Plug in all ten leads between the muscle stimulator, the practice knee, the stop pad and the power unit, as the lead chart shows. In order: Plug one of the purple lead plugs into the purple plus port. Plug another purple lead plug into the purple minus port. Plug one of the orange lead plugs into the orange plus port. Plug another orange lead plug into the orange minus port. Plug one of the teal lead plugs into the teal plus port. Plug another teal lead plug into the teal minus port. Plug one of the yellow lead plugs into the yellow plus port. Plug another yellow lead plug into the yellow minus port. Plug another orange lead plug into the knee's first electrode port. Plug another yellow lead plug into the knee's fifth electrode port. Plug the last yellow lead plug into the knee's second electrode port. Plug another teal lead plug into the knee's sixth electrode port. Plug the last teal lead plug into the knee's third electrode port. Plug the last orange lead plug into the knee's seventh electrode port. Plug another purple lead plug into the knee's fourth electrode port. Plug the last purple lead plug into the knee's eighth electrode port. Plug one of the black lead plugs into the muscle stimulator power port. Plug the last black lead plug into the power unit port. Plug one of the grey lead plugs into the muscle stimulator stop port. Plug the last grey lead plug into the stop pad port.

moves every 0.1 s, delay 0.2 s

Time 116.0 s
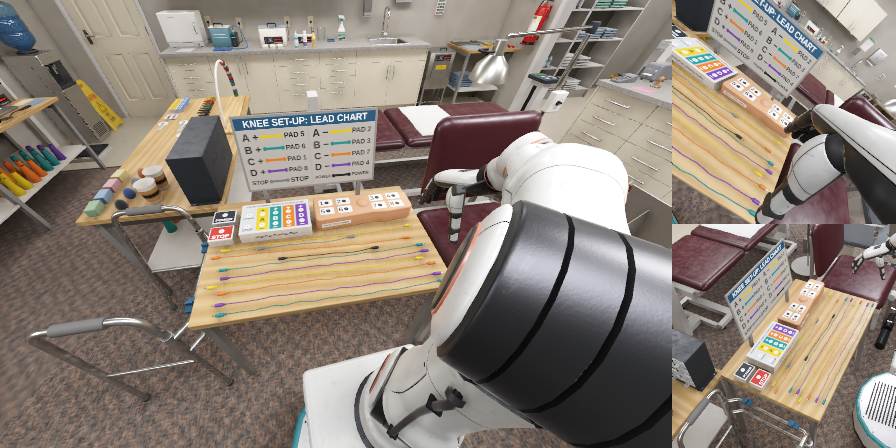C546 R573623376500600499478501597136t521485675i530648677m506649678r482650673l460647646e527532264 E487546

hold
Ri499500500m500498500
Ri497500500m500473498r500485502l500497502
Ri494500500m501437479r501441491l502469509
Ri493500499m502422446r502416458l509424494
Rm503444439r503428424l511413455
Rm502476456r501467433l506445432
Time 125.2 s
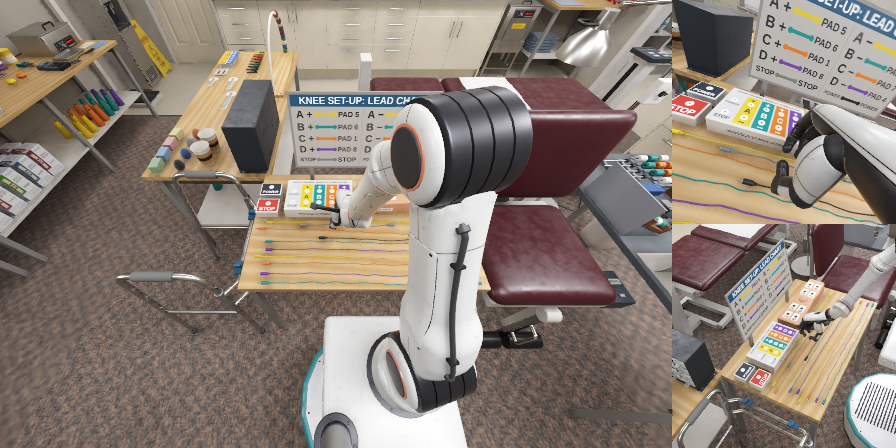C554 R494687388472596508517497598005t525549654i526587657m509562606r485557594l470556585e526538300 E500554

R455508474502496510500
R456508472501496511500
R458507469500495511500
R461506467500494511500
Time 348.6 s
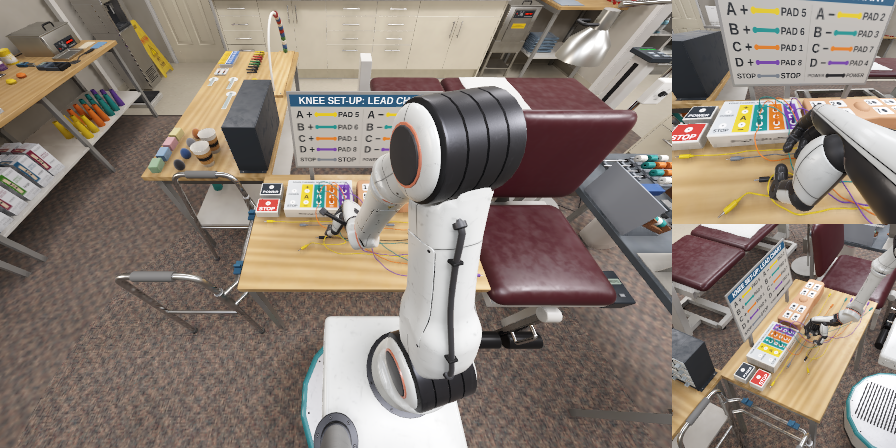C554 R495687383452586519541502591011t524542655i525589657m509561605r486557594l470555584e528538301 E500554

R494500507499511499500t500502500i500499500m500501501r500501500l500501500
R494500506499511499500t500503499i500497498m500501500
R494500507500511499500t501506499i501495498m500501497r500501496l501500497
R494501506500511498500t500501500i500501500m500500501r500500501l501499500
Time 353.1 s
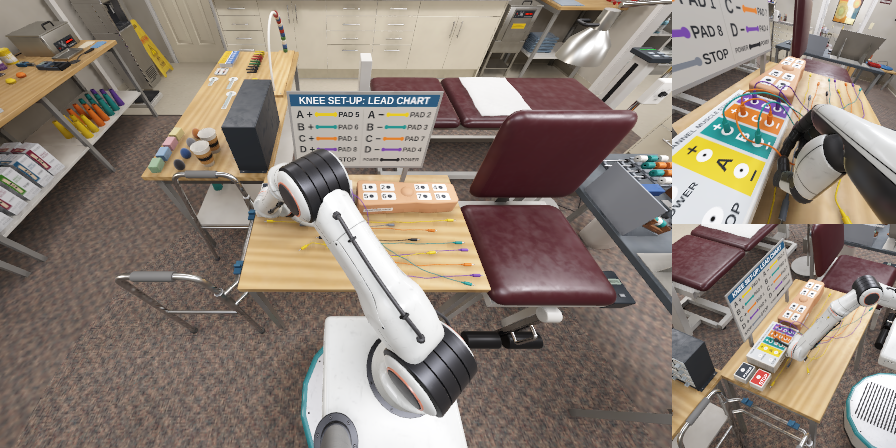C554 R479706409500591541600500500000t525557655i528574657m509561602r486557591l470556582e490574322 E500554

Rr500501496
Rm500500496r500501496l500501497
Rm500500496r500501496l500501497
R500498499m500500496r500501496l500501497
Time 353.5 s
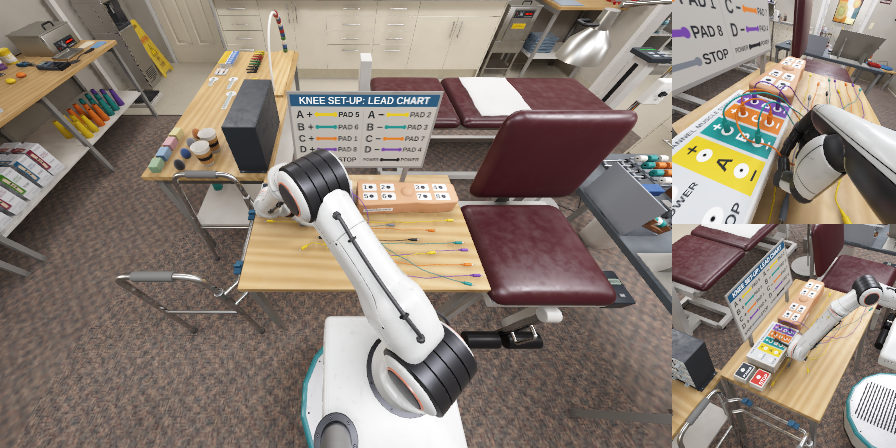C554 R479706409500591541600500500000t525558655i527573656m509561596r486557586l470557577e490574322 E500554

R495496500m500501496r499501496l500501497
R491493500r499501497
R489493500m500502498r499502498l500501498
R489493501m500502498
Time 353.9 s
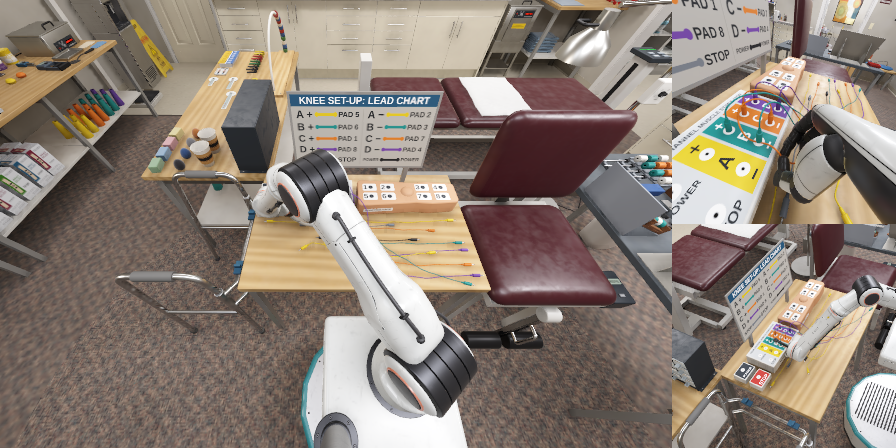C554 R478705409500591541600500500000t525558655i527574656m509562591r486558581l469559573e490574322 E500554

R488495502r500502499
R488495503r500502499
R489496503
R488496504
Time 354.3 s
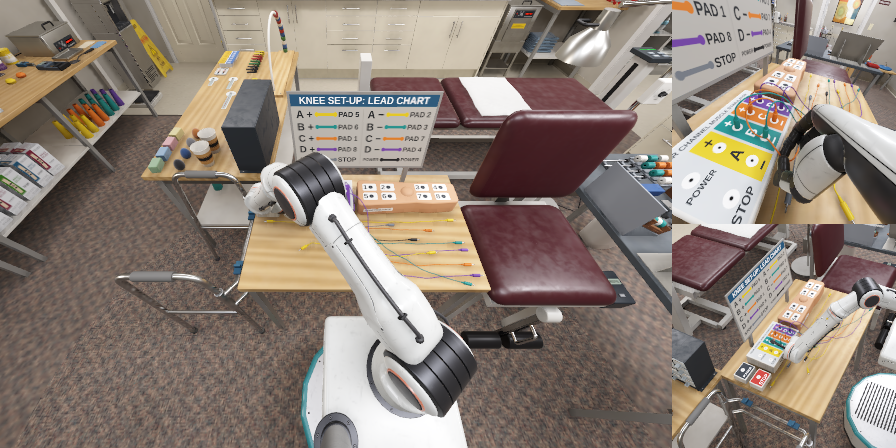C554 R473703410500591541600500500000t525558655i527574657m509564589r486560580l469559572e488575321 E500554

R488496505
R489496506
R491497506
R493499507
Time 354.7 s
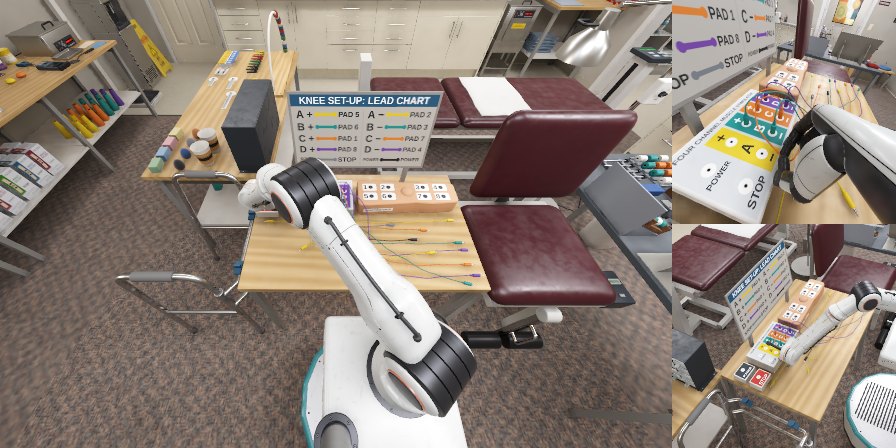C554 R467702412500591540600500500000t525558655i527574657m509564589r486561579l469559572e486578322 E500554

hold
R500499501
R501498499501500501500
hold
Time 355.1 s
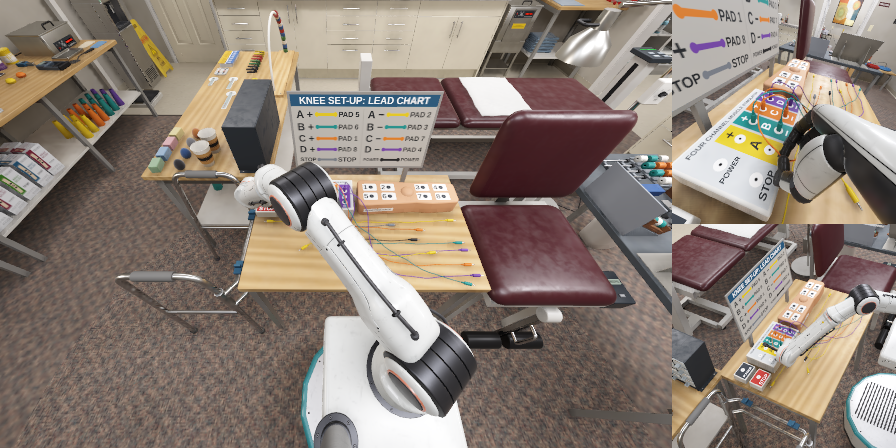C554 R465702415501591540600499500000t525558655i527574657m509564589r486561579l469559572e485581322 E500554

hold
hold
hold
R506495491
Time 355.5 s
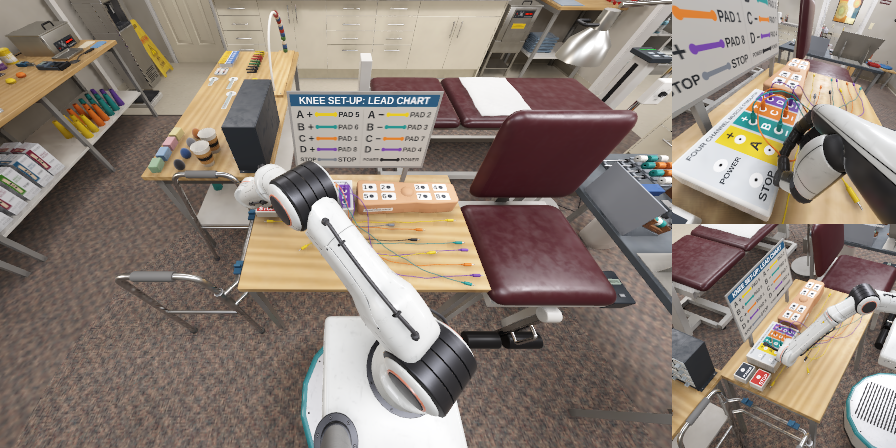C554 R465701415500591541600500500000t525558655i527574657m509564589r486561579l469559572e485580322 E500554

R511492482
R514493477
R515496476
R517500476
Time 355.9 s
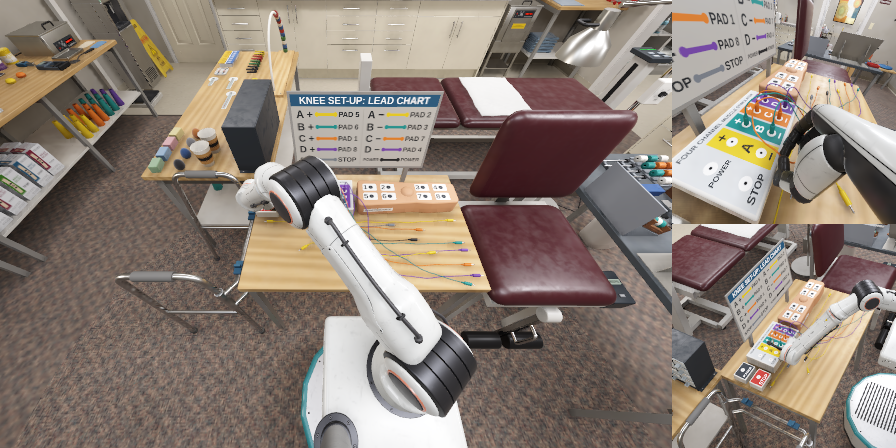C554 R467699410499591541600500500000t525558655i527574657m509564589r486561579l469559572e486576320 E500554

R517504477
R516509478
R514512480
R512514483
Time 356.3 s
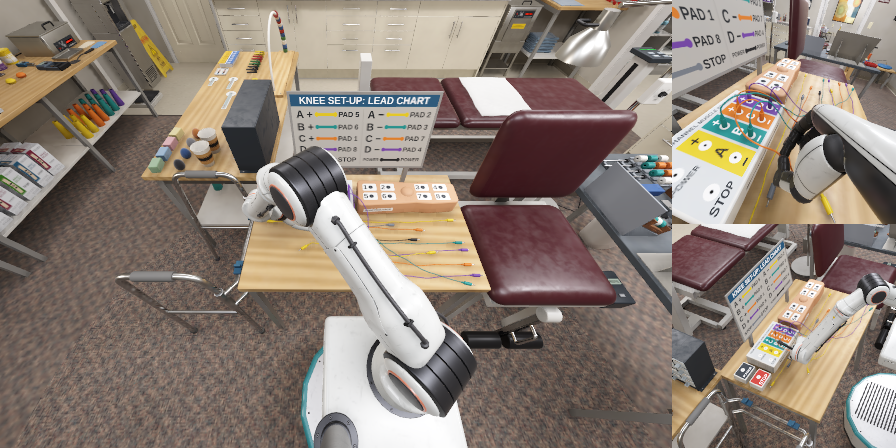C554 R474701400499591542600501501000t525558655i527574657m509564589r486561579l469559572e488568317 E500554

R509513487
R505508493
hold
R500499499
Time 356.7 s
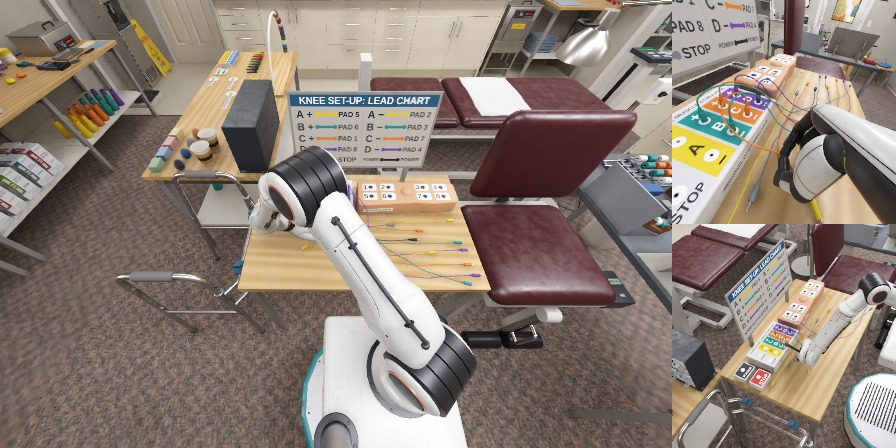C554 R479707394500591541600500500000t525558655i527574657m509564589r486561579l469559572e488568316 E500554

hold
hold
hold
hold
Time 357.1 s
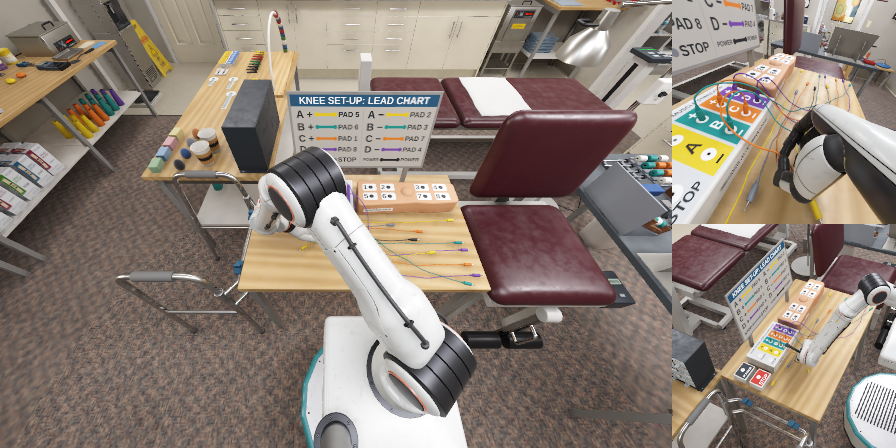C554 R478707393500591541600500500000t525558655i527574657m509564589r486561579l469559572e488568316 E500554

hold
hold
hold
hold
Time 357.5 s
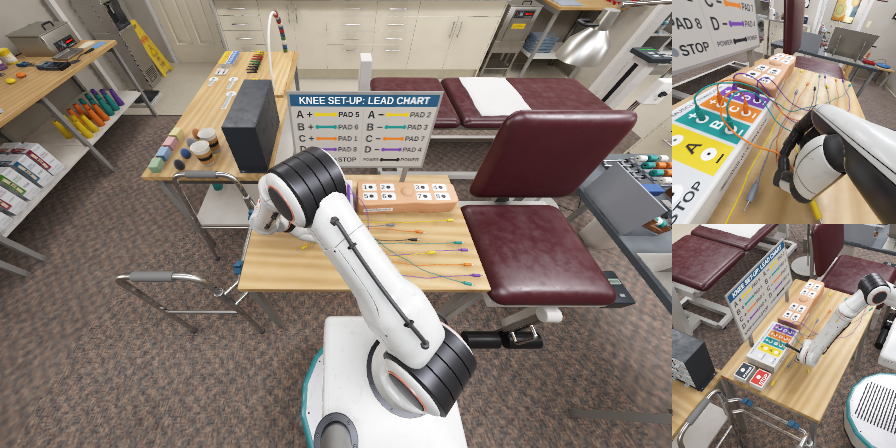C554 R478707393500591541600500500000t525558655i527574657m509564589r486561579l469559572e488568316 E500554

hold
hold
hold
hold
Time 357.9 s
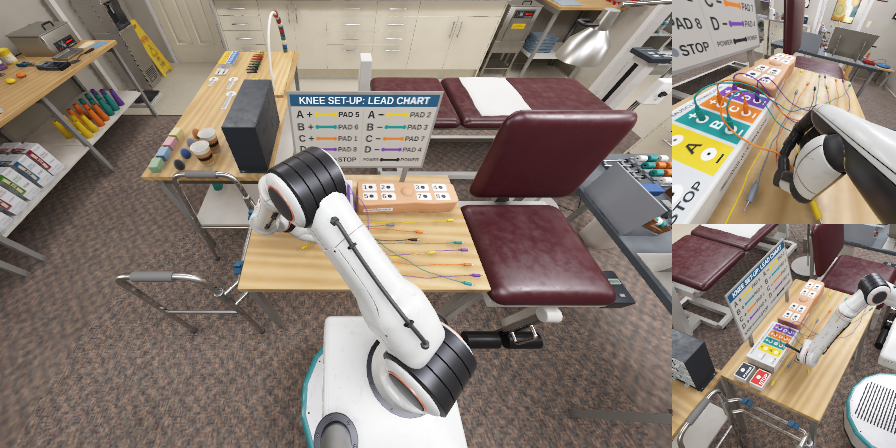C554 R478707393500591541600500500000t525558655i527574657m509564589r486561579l469559572e488568316 E500554

Rt501515491i502486491m500500502r500499501l501500501
R501498499t499497499i499504499m500499507r500498506l502497504
Rt497478504i497519502m500499508r500497511l502496508
Rt497472504i495526503m500497512r500497512l501497511
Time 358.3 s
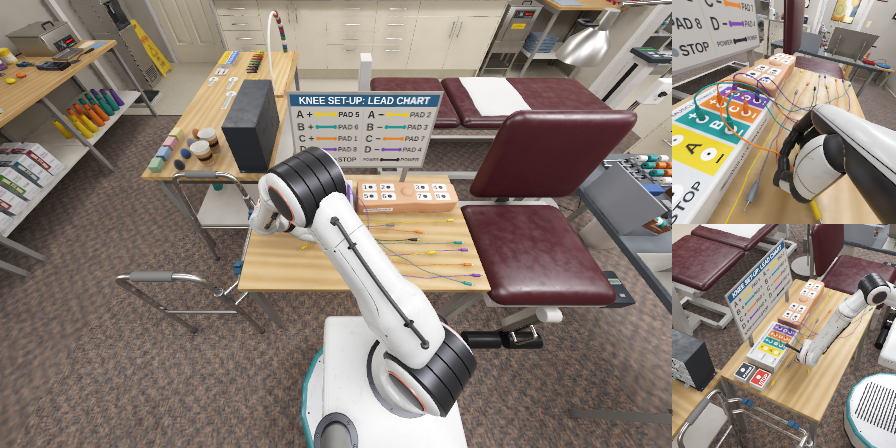C554 R478707393500591541600500500000t525558655i528574657m509564589r486561579l469559572e488568316 E500554

Rt498474503i495527503m500499510
Rt499489500i497514501r500500503
Rt500498500i499505501m500501503r500500502
Rr500500501l500500501
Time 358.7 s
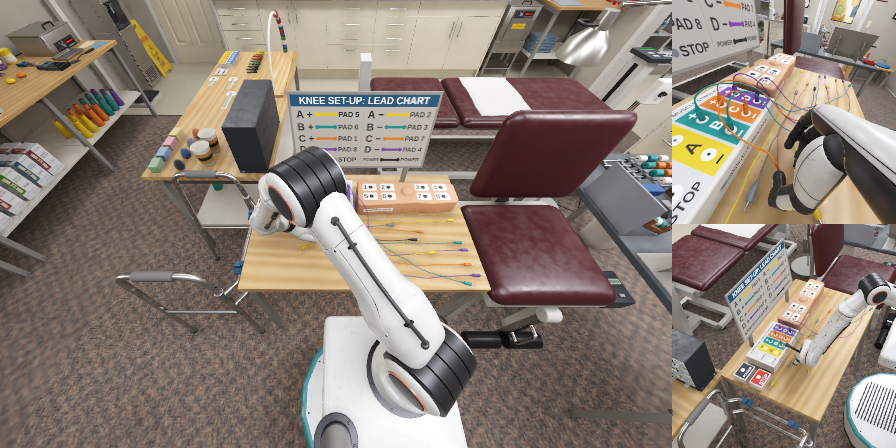C554 R479707393500591541600500500027t523532659i523599659m509561602r486557592l470555583e488568316 E500554

Ri500499500
R501498499
hold
R501498500
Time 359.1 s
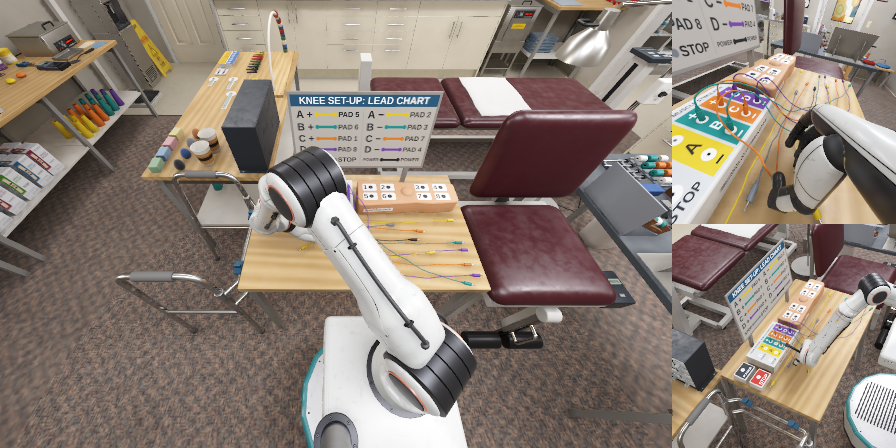C554 R479707393500591541600500500031t523530659i522604660m509562605r486557594l470555585e488568316 E500554

R501498500
R501497499
hold
hold
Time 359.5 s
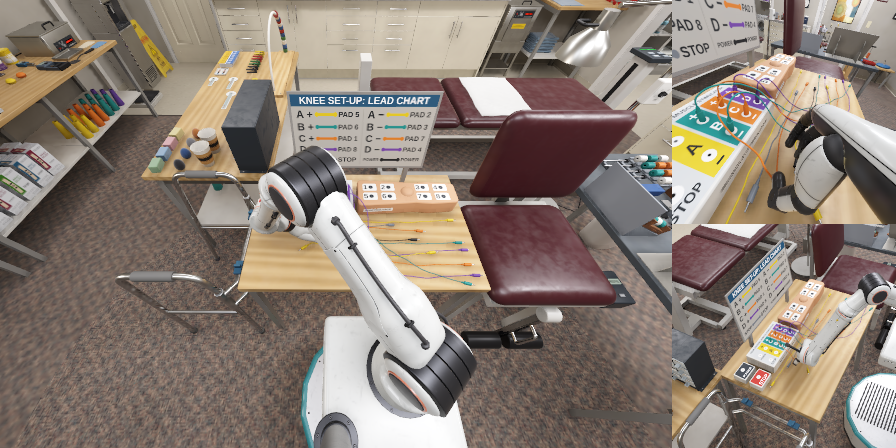C554 R479706394500591541600500500031t523530659i522603660m509562605r486557594l470555585e488568316 E500554

R500493499
R501483499
R501477499
R501475499
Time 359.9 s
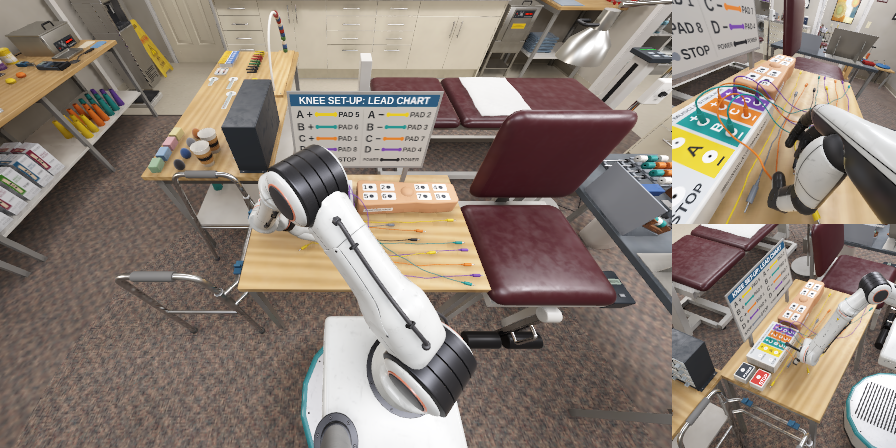C554 R479704393500591541600500500031t523530659i522603660m509562605r486557594l470555585e489567315 E500554

R501476500
R501480500
R501487499
R501493499
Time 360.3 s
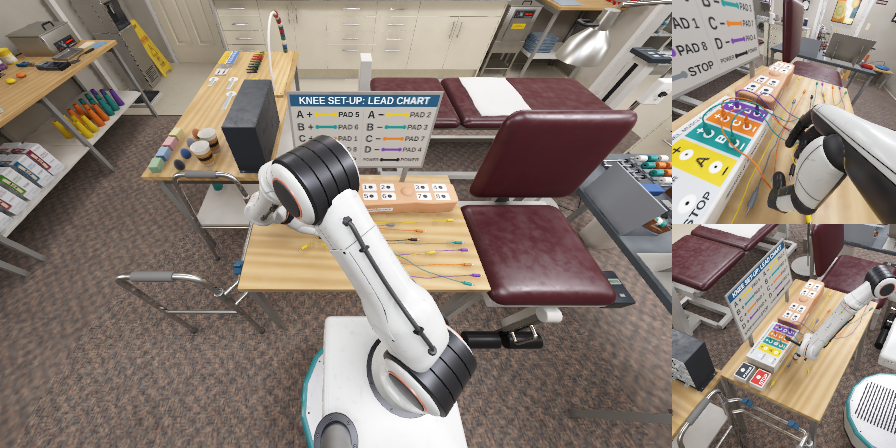C554 R479694393500591541600500500031t523530659i522603660m509562605r486557594l470555585e492560312 E500554

hold
hold
R500494500498498497500t501503496i501497497
R500488501497495494500t502509496i502491497
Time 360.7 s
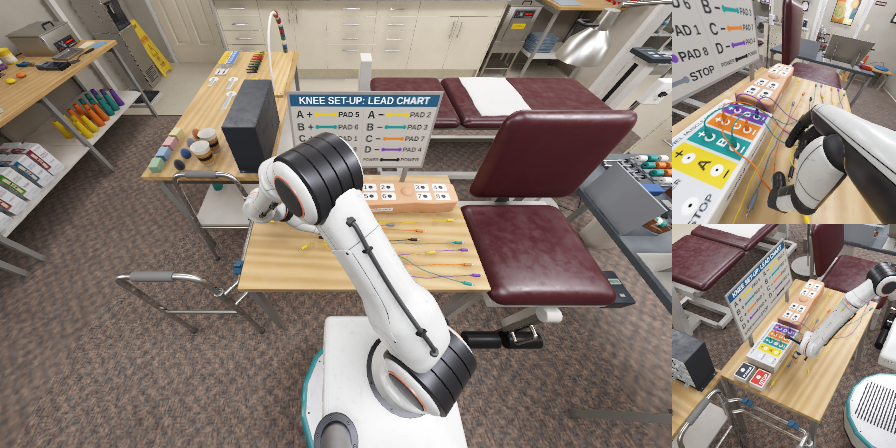C554 R479691393500591541600500500031t523530659i522603660m509562605r486557594l470555585e493558311 E500554

R499488503496492491500t502511497i502488498
R498492506494489489500t501509499
R498495507493488488500i500494500
R498497507494489488500t500504500i501494500
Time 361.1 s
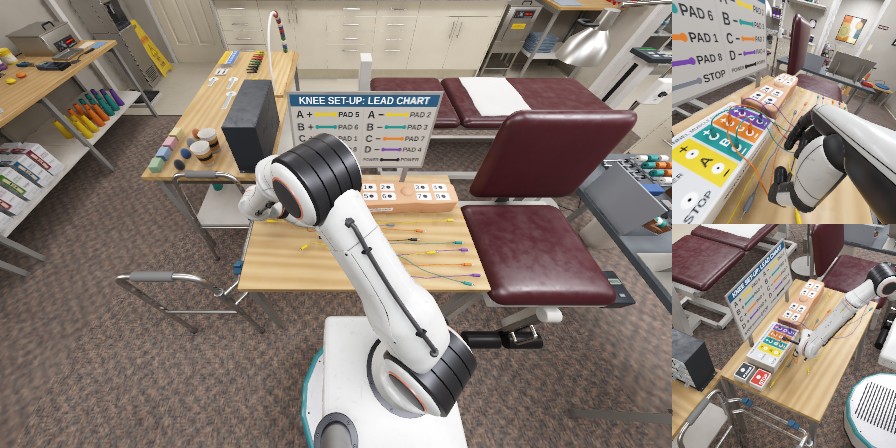C554 R478688394505593537599492508020t524538655i524595657m509562605r486557594l470555585e493558310 E500554

R498497507494488488500t499500500i500499499
R498498507494488487500t500501498i501494497m500500498r500500498l500500499
R497498507495488488500t500499500i500497500m500500501r499500500l501500500
R497499506494488488500t500504500m500500501r500500501
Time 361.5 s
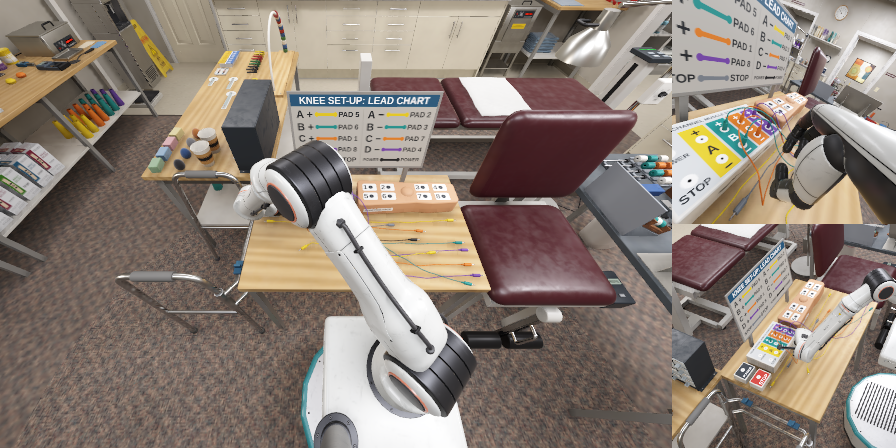C554 R478686398518594527592474530011t524543655i525589657m509562605r486557594l470555585e490562312 E500554

R497498507494488488500t500504501i500500501r500500501
R498499507494488488500t501505499i501495498m500500499r500500499l500500499
R498499507495488488500t502510496i502489495m500500496r500500496l500500496
R498499506494488488500t500500499i500499500m499500500r499500500l499500500
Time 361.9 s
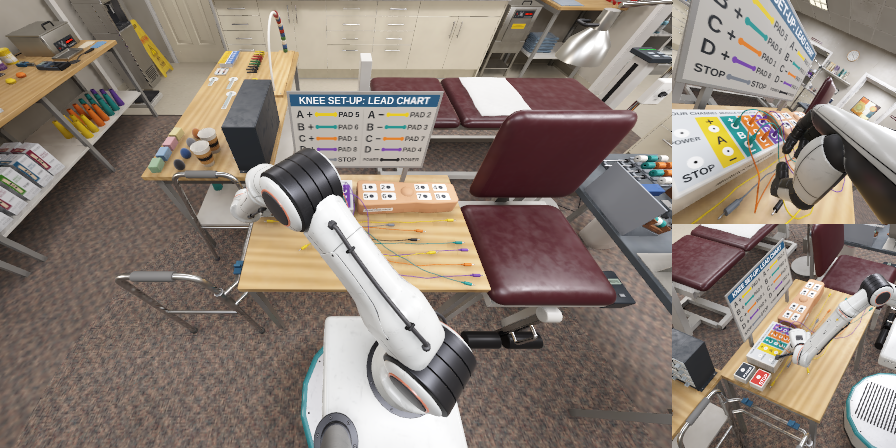C554 R477686401531592522578462549006t524546655i525586657m509562606r486557594l470555585e487567313 E500554

R497499506494488488500t500498502i499504502m500500502r500500501l500500501
R497499507494488488500t499496503
R497500506494488488500m500500501
R497499506495488488500
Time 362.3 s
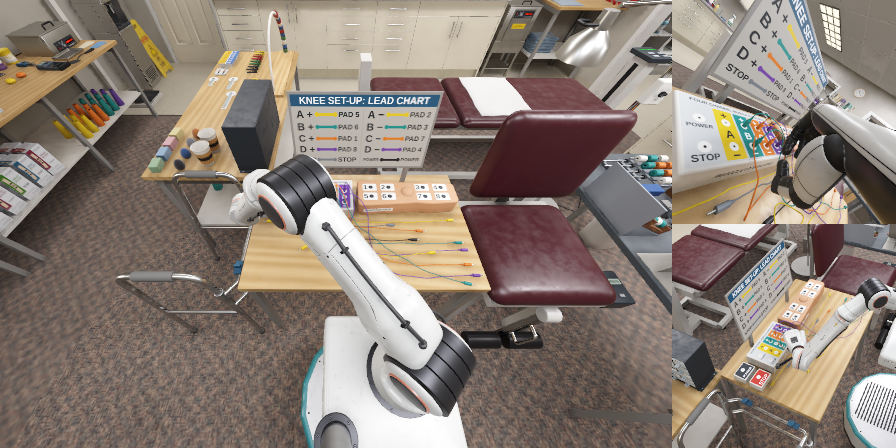C554 R476686403543588520562455564001t525549653i526582656m509562605r485557593l469555584e484570314 E500554

R497499506495488488500i500501500
R498500506494488488500
R498500507494488489500
R498500507494487488500
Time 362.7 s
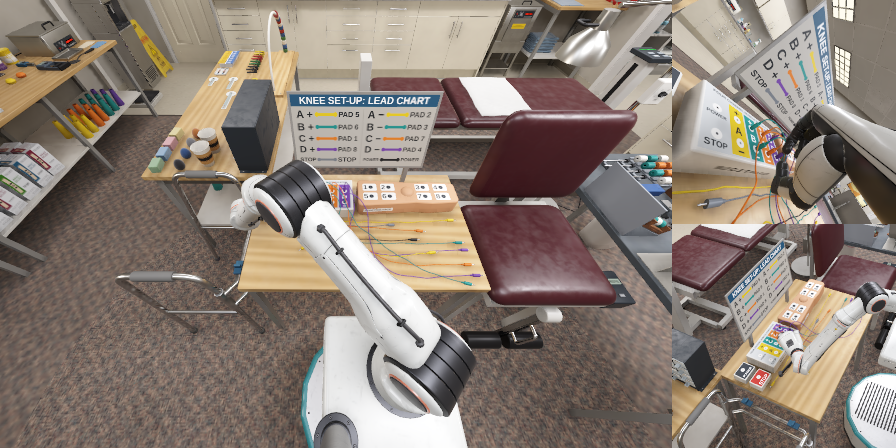C554 R475686407556580521540452578004t524548655i525585657m509562606r486557593l470555584e482573315 E500554

R498501506494488488500
R498501505494488488500
R498501506494487489500
R499501506494487489500
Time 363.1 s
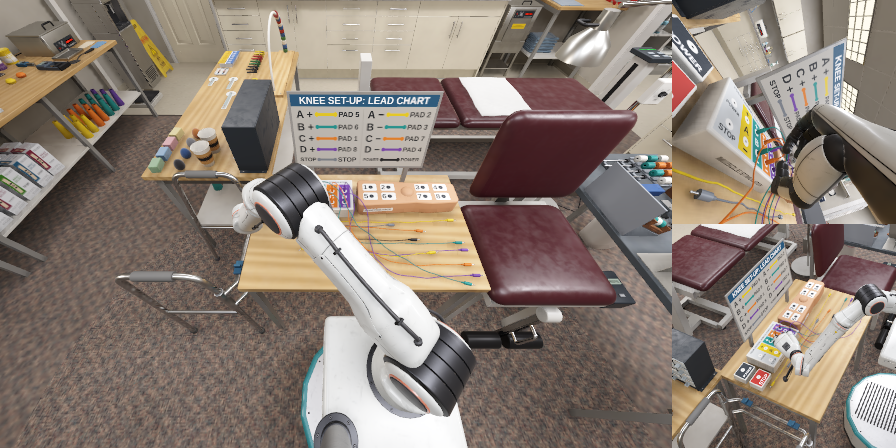C554 R474686410568569524513456589004t524548655i526585657m509562606r486557593l470555584e481576315 E500554

R499502506494488489500
R500503505494488489500
R501503505494488488500
R501503505494488488500
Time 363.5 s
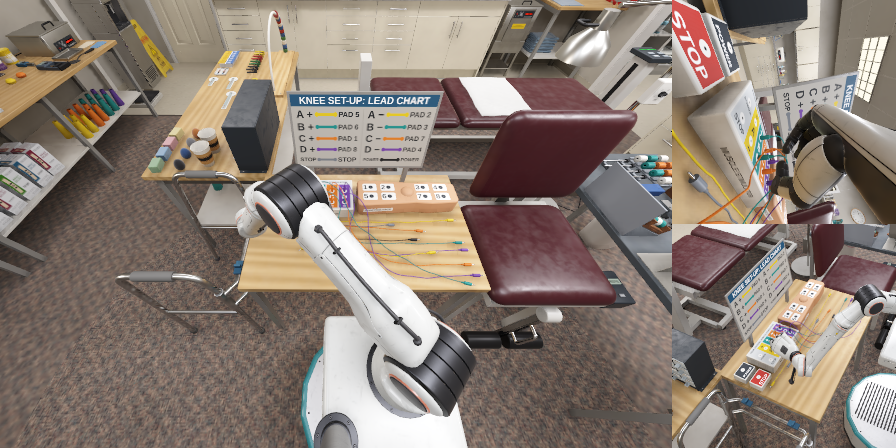C554 R474686414575559531489465593004t524548655i526585657m509562606r486557593l470555584e481576316 E500554

R502504505493488489500
R504505504493488489500
R505505503494488489500
R506506503495489490500
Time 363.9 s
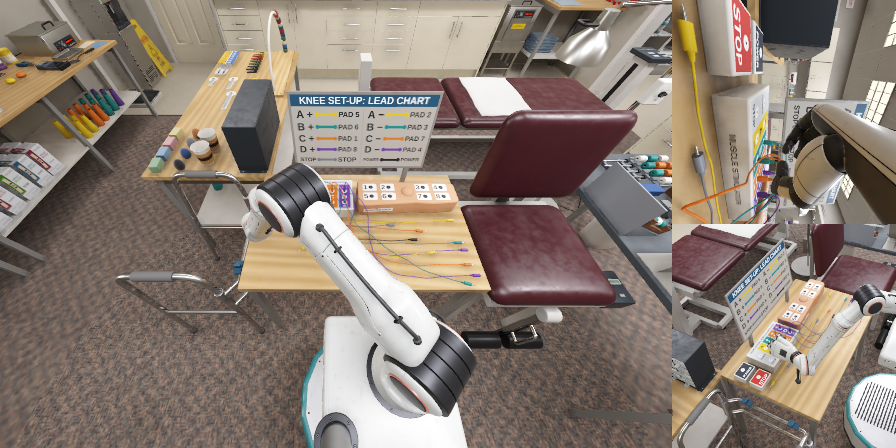C554 R474688417579547539466480592004t524548655i526585657m509562606r486557593l470555584e482577317 E500554

R507505503496492493500
R508505503497495496500
R506502502498497498500
hold
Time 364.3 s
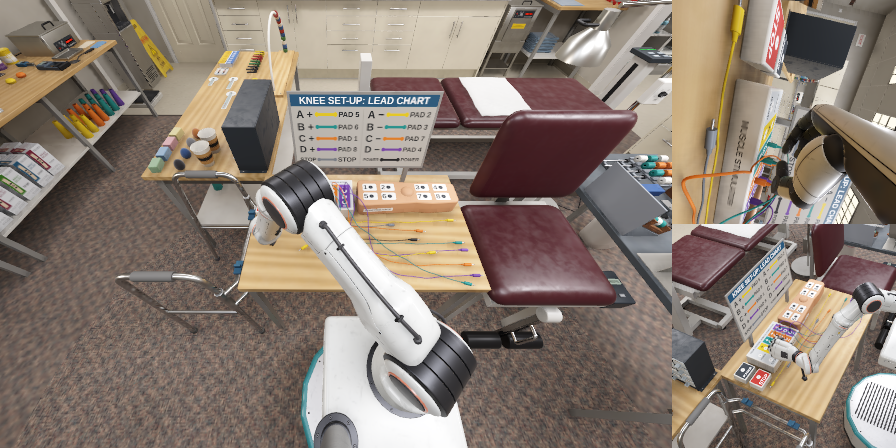C554 R476690419579539547452493587004t524548655i526585657m509562606r486557593l470555584e484576318 E500554

R501499499
hold
R502499500
R507500503
R513501507
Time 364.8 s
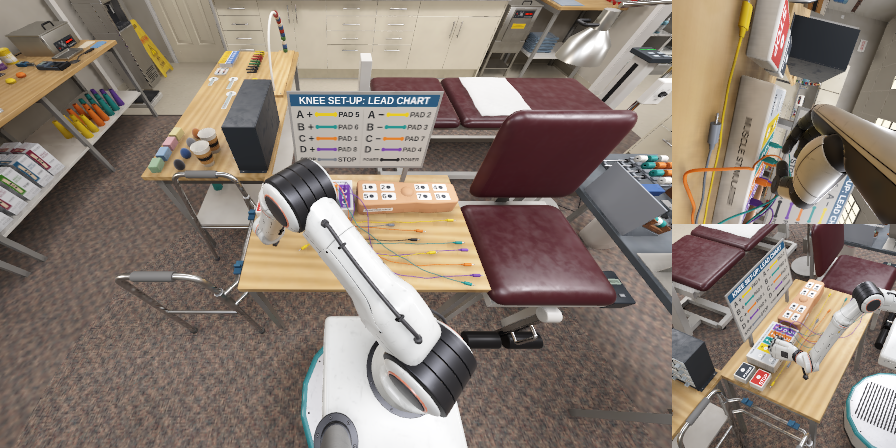C554 R477691420579539548450494586004t524548655i526585657m509562606r486557593l470555584e484576319 E500554

R515502508
R513501507
R508500504
hold
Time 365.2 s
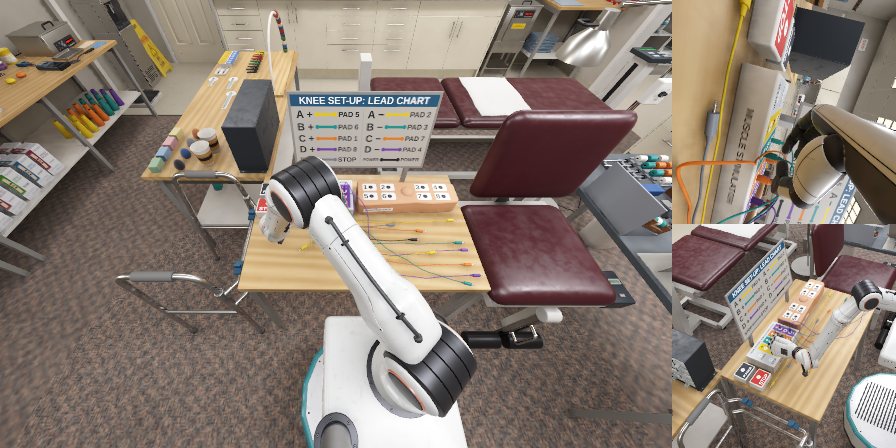C554 R482692423579539548450495587004t524548655i526585657m509562606r486557593l470555584e486576321 E500554

hold
hold
Rt500505500i500495500
R502499500
Rt500505500i500495500
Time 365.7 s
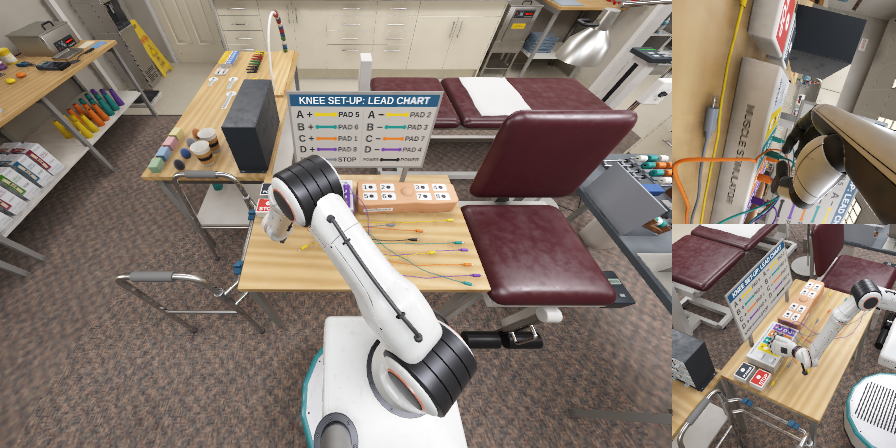C554 R483692424579539548450494586004t524548655i526585657m509562606r486557593l470555584e487577322 E500554

Rt500504500i501494500
hold
Rt500503500i501494500
Rt500502498i500496498
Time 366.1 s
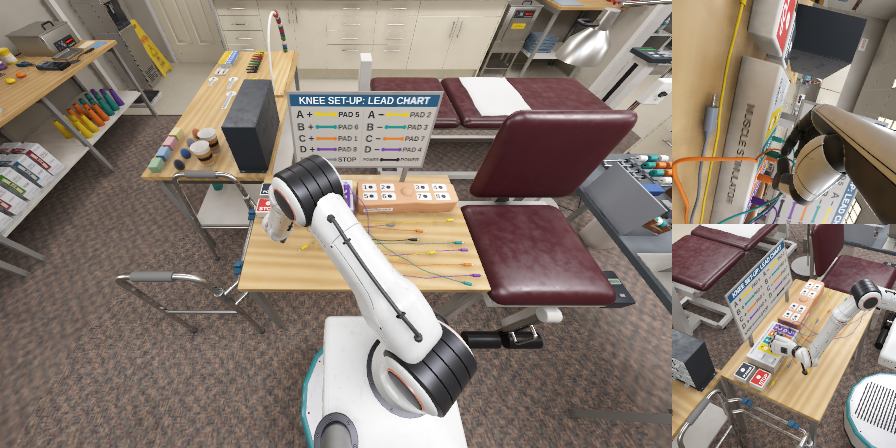C554 R483692424579539548450494586000t525554655i526580657m509561606r486557593l470555584e488577322 E500554

Rt501510494i502489493m500500496r500501497l501501497
Rt502518490i503482489m500499495r500500496l501501496
R500499499t503520489i504480488r500500496
R500501498m500500495r500500496l501501496
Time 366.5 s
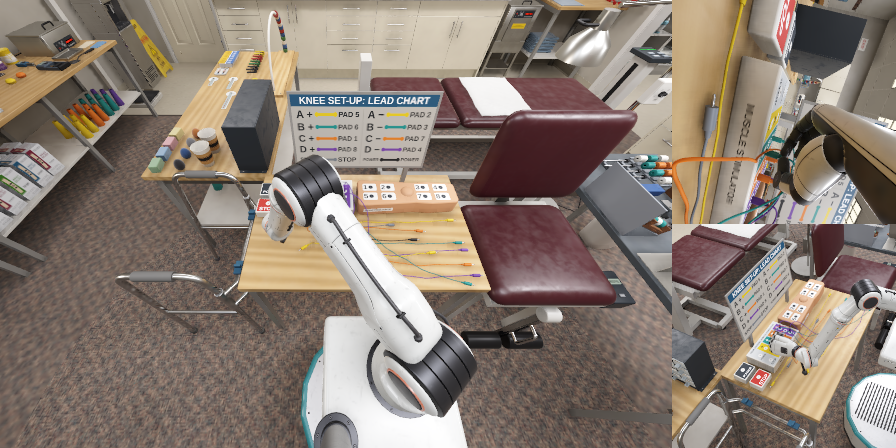C554 R483692424579539548450494586000t525556654i527576656m509561603r486558592l470556583e487577322 E500554

R500504497t503517492i502483490m500500495r500500496
R501505497t503518490i503482488r500501496l501501497
R502507496m500500496r500501496l500501497
R502509495500500500500t505519490m500500496r500501496l500501497
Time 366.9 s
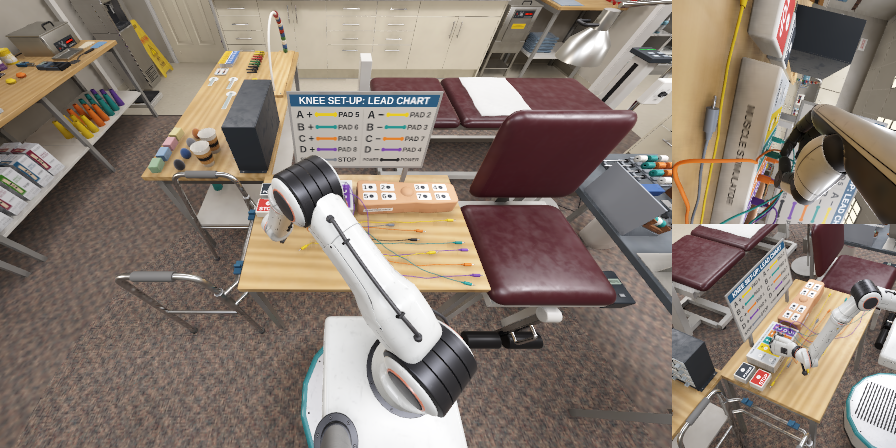C554 R483692424579539548450494586000t523557654i526576657m509561597r486557587l470557578e487577322 E500554

R502509494m500500496r500501496l500501497
R503510495m500501496r499501497l500501497
R504510497
R503510497t505518490m500502498r499502498l500501498
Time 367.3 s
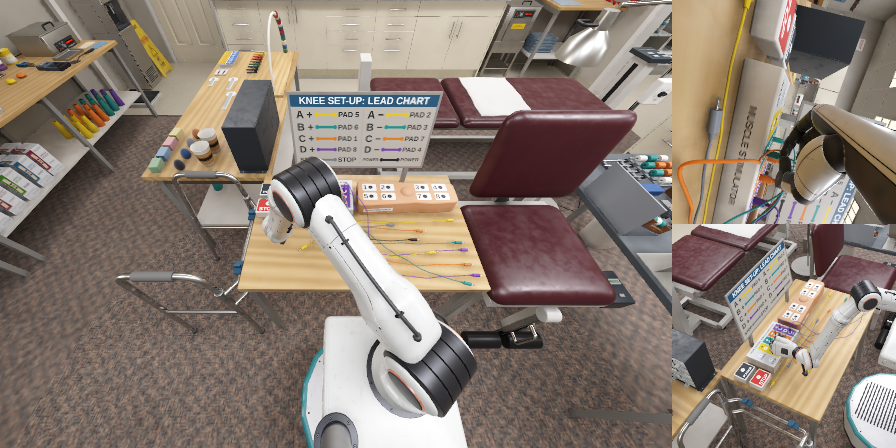C554 R483693424578538549450493586000t522558654i527576656m509561592r486559582l470559574e487578323 E500554

R503510496
hold
hold
R502505498t505516491i503483490r500501500l501499501
R500499498t504507496i501493495m500499506r500499502l502497504
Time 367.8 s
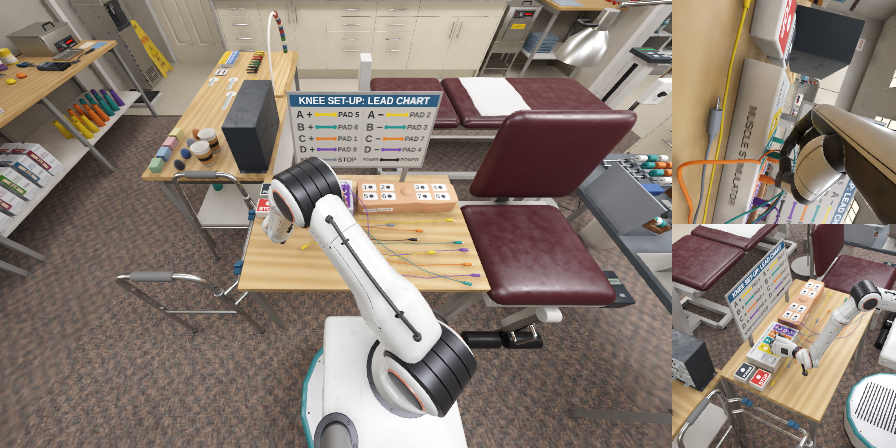C554 R483693424578538549450493586000t522557654i527576656m509563590r485560580l469560572e487578323 E500554

R492494493499498500500t502496499i499504499m500499513r500497509l501498507
R485490485500495500500t502492500i499508500m500500510r500497512l501498507
R485485478501491504500t501491501i499509501m500500505l500499505
R492486475502488508500t500494501i499505501m500500503r500500506
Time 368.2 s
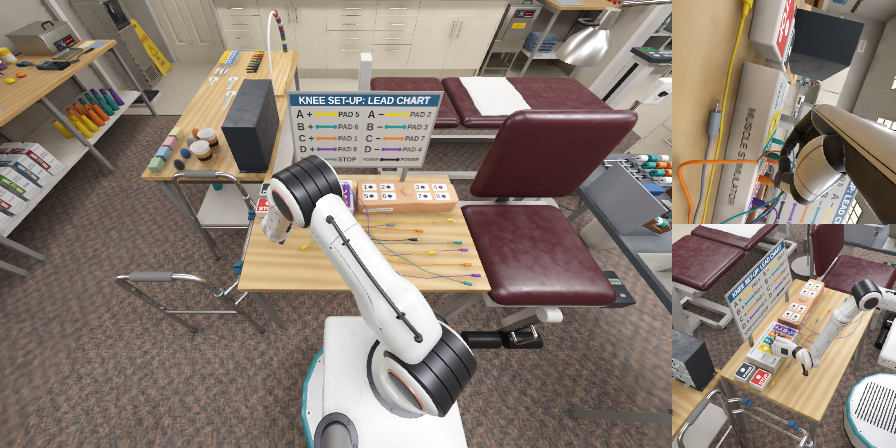C555 R482692423578539549449494586000t523557654i526577656m509562596r486559583l470557576e487576321 E500554

R499490478501488511500t500498501m500500503l500500502
R502495482499489514500m500500503l500500502
R504496485498490516500m500500503l500500502
R505497486497491516500t500501500l500500502
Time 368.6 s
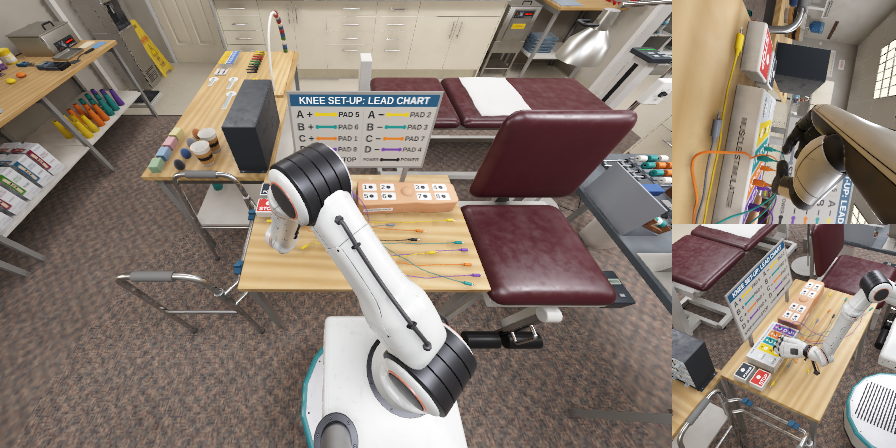C554 R476687414565545561437487576003t524549654i525585657m509562603r486557593l469556581e490566315 E500554

R505497486496491516500
R505498486495492517500l501499501
R505498486494494517500l501499501
R505498487493495517500
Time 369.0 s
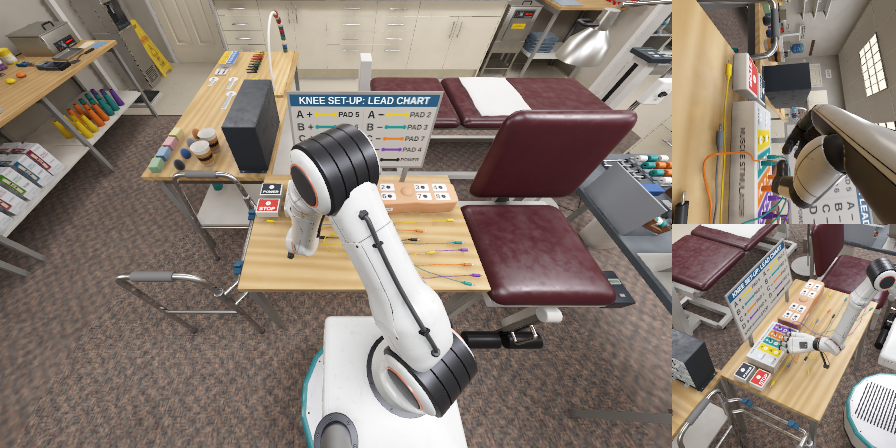C554 R476687407539562568430472566002t524549655i525585657m509561605r486557594l469556584e499557313 E500554

R505499487492495517500
R506500487490495517500
R505500487490496516500
R505500487489497516500
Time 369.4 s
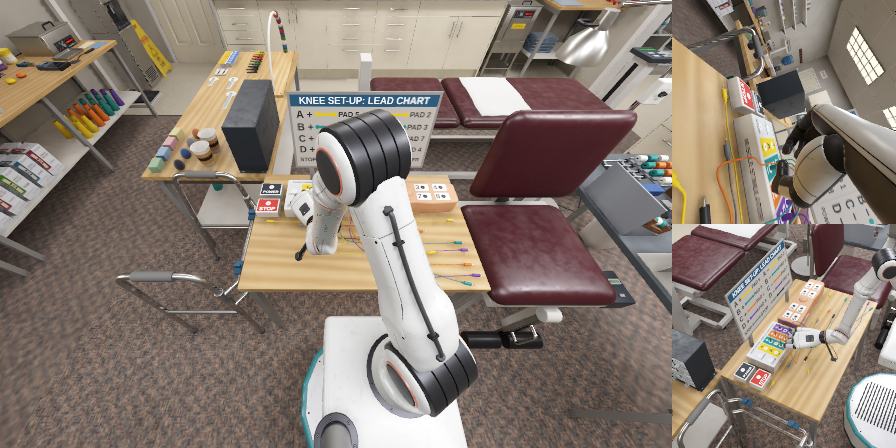C554 R476687401517576562433462564002t524549655i525585657m509561605r486557594l470555584e507551312 E500554

R505500487489497516500
R505501487488497515500
R505501488487497514500
R505502487486497514500
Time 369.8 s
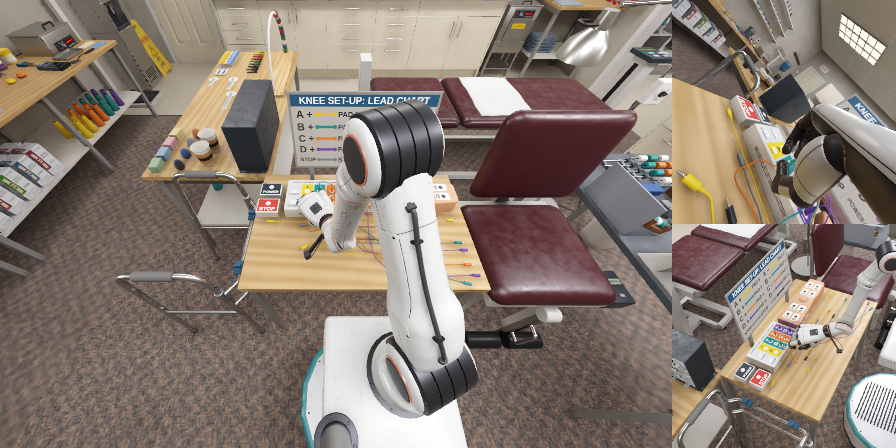C554 R476688395495587550440458568002t524549655i525585657m509561605r486557594l470555584e516548312 E500554

R505503487485497513500
R504504487485497511500
R504505488484498510500
R504507488483498509500
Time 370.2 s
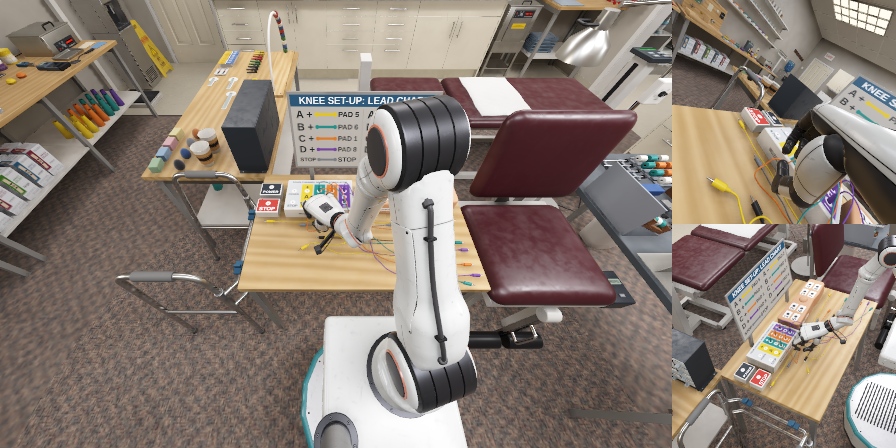C554 R476690388475592530445461574002t524549655i525585657m509561605r486557594l470555584e523547313 E500554

R503509489483497508500
R503511490483496506500
R503513491482496504500
R502515493483497502500
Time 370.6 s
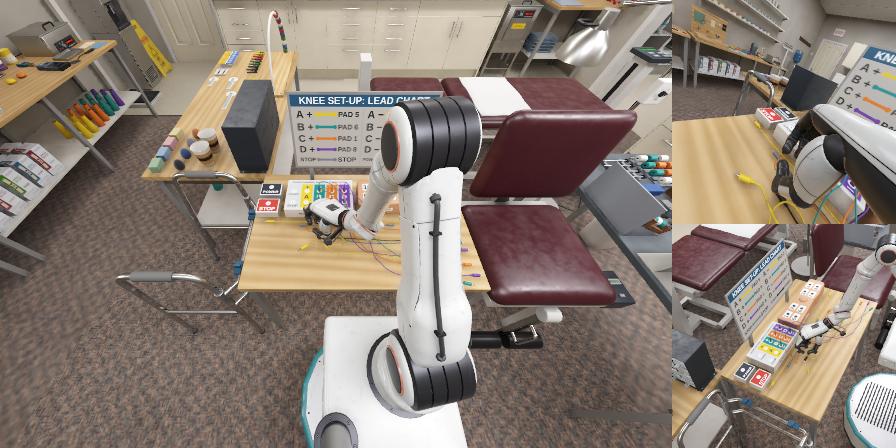C554 R476693382464593509446472579002t524549655i525585657m509561605r486557594l470555584e528548316 E500554

R501519496484497499500
R501522498486497498500
R502521499491498498500
R502517499496500499500
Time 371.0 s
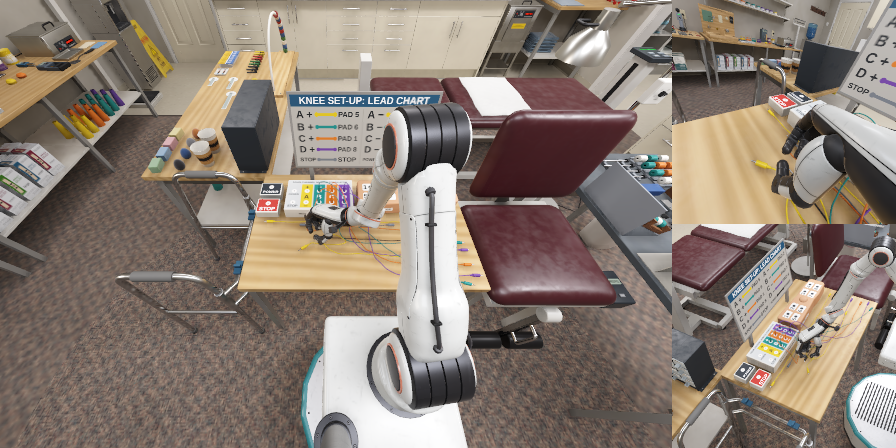C554 R477702378462590480442494581002t524549655i525585657m509561605r486557594l470555584e530553323 E500554

R501509499499500500500
R500502499500500500500
hold
hold
